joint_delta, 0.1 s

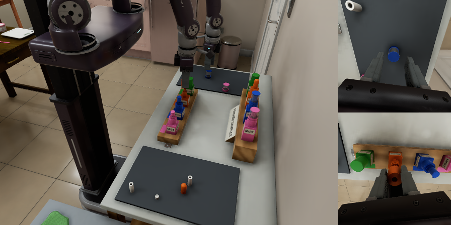R joints -39 29 48 81 -1 21 -154, 349 48 129, 0 -1 -100, 24 -97 1, 29. L joints 23 52 25 92 1 11 -35, 405 338 70, 0 -1 -100, 18 98 -1, 47. Torso joints 887. Base. Camera 524 -780 646, -22 75 -62, 96 29 1

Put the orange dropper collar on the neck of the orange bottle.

R502504501497511496483492 L502503500498487497510500 B500500500
